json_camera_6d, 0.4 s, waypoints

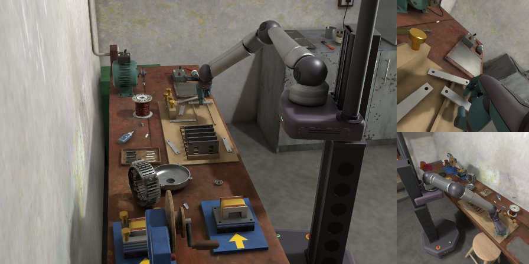R 9 -143 2389, -1 87 50, -11 -50 86, 14, tips 17 27 106, 17 67 108, 6 43 74, -10 40 66, -21 39 59. Base. Camera 994, 2 -89 -46
{"arm": {"position": [0.009, -0.143, 2.389], "rotation": [-0.994, 0.047, -0.096, -0.107, -0.497, 0.861], "gripper": 0.014, "thumb": [0.017, 0.027, 0.106], "index": [0.017, 0.067, 0.108], "middle": [0.006, 0.043, 0.074], "ring": [-0.010, 0.040, 0.066], "little": [-0.021, 0.039, 0.059]}, "base": [0.000, 0.000, 0.000]}

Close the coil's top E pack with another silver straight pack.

{"arm": {"position": [0.010, -0.135, 2.393], "rotation": [-0.994, 0.047, -0.095, -0.106, -0.498, 0.861], "gripper": 0.012, "thumb": [0.017, 0.029, 0.106], "index": [0.018, 0.065, 0.108], "middle": [0.006, 0.043, 0.074], "ring": [-0.010, 0.040, 0.066], "little": [-0.021, 0.039, 0.059]}, "base": [0.000, 0.000, 0.000]}
